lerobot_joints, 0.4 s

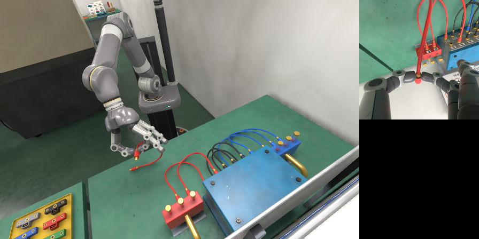R joints 37 10 30 95 -1 57 -116, 676 -38 331, 49 19 -85, 1 97 23, 9, tips 0 -19 157, 30 100 175, 0 14 160, -30 95 176. Torso joints 682. Base. Camera 1047 119 811, -72 3 -70, 16 98 -12
{"j1.pos": 36.7, "j2.pos": 9.8, "j3.pos": 29.6, "j4.pos": 95.4, "j5.pos": -1.4, "j6.pos": 57.0, "j7.pos": -116.3, "grip.pos": 6, "thumb_x.pos": 0.0, "thumb_y.pos": -19.0, "thumb_z.pos": 157.4, "index_x.pos": 30.3, "index_y.pos": 100.0, "index_z.pos": 174.6, "middle_x.pos": 0.0, "middle_y.pos": 13.7, "middle_z.pos": 160.2, "ring_x.pos": -30.3, "ring_y.pos": 94.7, "ring_z.pos": 176.5, "t1.pos": 681.9, "forward.pos": 0.0, "left.pos": 0.0, "turn_left.pos": 0.0}

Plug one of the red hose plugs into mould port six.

{"j1.pos": 33.2, "j2.pos": 13.6, "j3.pos": 33.8, "j4.pos": 102.8, "j5.pos": 6.8, "j6.pos": 47.4, "j7.pos": -118.0, "grip.pos": 0, "thumb_x.pos": 0.0, "thumb_y.pos": -1.9, "thumb_z.pos": 147.1, "index_x.pos": 30.3, "index_y.pos": 99.7, "index_z.pos": 174.7, "middle_x.pos": 0.0, "middle_y.pos": -14.0, "middle_z.pos": 140.9, "ring_x.pos": -30.3, "ring_y.pos": 94.5, "ring_z.pos": 176.6, "t1.pos": 681.9, "forward.pos": -0.1, "left.pos": 0.0, "turn_left.pos": 0.0}
